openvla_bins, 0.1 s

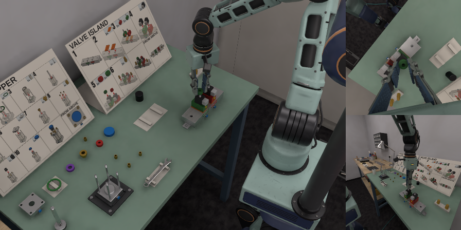R 96 -98 1390, 0 66 75, -93 28 -25, 24. Base. Camera 1115, 0 -66 -75

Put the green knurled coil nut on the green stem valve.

128 129 129 128 128 128 30 128 128 128
